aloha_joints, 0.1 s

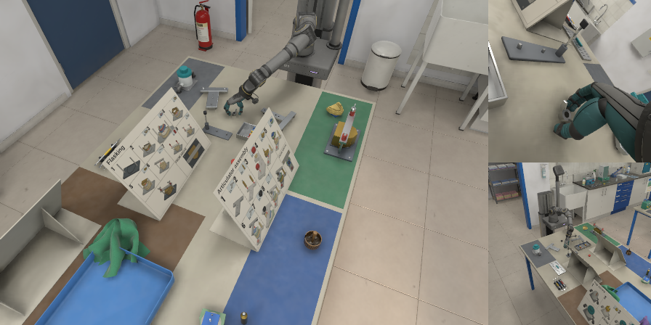R joints -20 72 -56 60 26 46 54, 640 -149 12, 0 0 -100, 40 -92 0, 35, tips 13 15 104, 17 63 105, 3 64 105. Torso joints 516. Base. Camera 1676 360 1032, -58 -26 -77, -40 92 -1
[-0.357, 1.264, -0.983, 1.050, 0.451, 0.795, 0.943, 0.44, 0.013, 0.015, 0.104, 0.017, 0.063, 0.105, 0.003, 0.064, 0.105, 0.516, 0.000, 0.000, 0.000]

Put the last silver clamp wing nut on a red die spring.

[-0.356, 1.267, -0.982, 1.046, 0.451, 0.795, 0.945, 0.37, 0.013, 0.019, 0.104, 0.017, 0.060, 0.105, 0.003, 0.061, 0.105, 0.516, 0.000, 0.000, 0.000]
